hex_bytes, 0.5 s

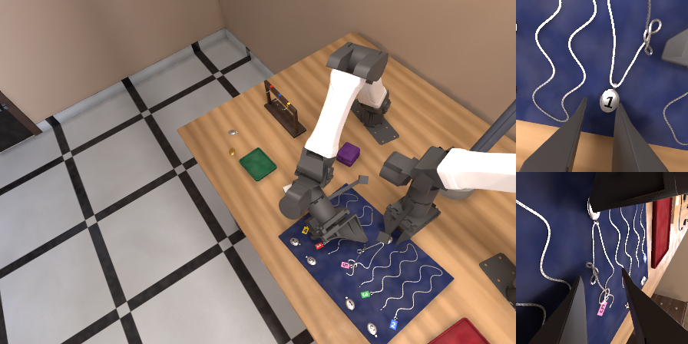R 128 843 332, 47 56 -68, 36 -82 -43, 39. L 209 853 330, -9 99 -14, -59 6 81, 30. Camera 1682, -13 83 54, 99 15 0

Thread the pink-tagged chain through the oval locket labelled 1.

83574F3B882280C85B3F3A297225E573B807606553
